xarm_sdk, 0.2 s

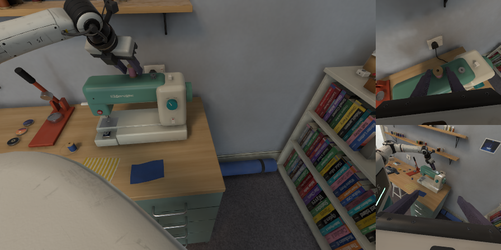R 334 -64 482, 32 84 -44, 95 -31 9, 128. L 480 592 284, 54 31 -79, 49 -87 0, 48. Camera 135 52 585, 57 46 -68, 63 -78 0
right.set_servo_cartesian([334.0, -64.5, 482.1, 168.0, -63.6, 82.6])
right.set_gripper_position(850)
left.set_servo_cartesian([480.3, 592.4, 284.4, -179.8, -38.1, 29.4])
left.set_gripper_position(320)

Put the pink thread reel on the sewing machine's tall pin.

right.set_servo_cartesian([333.7, -64.7, 482.2, 168.0, -63.6, 82.6])
left.set_servo_cartesian([464.4, 583.4, 299.4, -179.9, -38.2, 29.4])
